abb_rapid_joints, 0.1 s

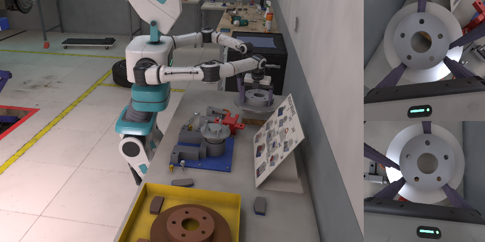R joints 96 9 -97 53 -74 74 -30, 618 -11 139, 9 27 -96, 95 -31 1, 128. L joints 100 27 -100 75 -79 71 -6, 599 101 138, 17 -21 -96, -80 -61 -1, 128. Torso joints 356. Base. Camera 358 -1719 909, -8 88 -47, 100 9 0
T_ROB_R: MoveAbsJ [96.3,9.2,-96.8,52.9,-74.0,74.4,-29.9], vmax, fine, tool0;
T_ROB_R: g_MoveTo 128.0;
T_ROB_L: MoveAbsJ [99.6,26.5,-100.2,74.8,-79.3,70.7,-5.7], vmax, fine, tool0;
T_ROB_L: g_MoveTo 128.0;
Set_torso [355.8];
Set_base [0.0,0.0,0.0];

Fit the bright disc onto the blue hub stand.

T_ROB_R: MoveAbsJ [97.6,11.2,-93.4,56.9,-71.2,73.5,-33.3], vmax, fine, tool0;
T_ROB_L: MoveAbsJ [102.3,27.2,-98.8,81.4,-80.2,66.9,2.8], vmax, fine, tool0;
T_ROB_L: g_MoveTo 125.8;
Set_torso [357.3];
Set_base [-0.1,0.0,0.0];
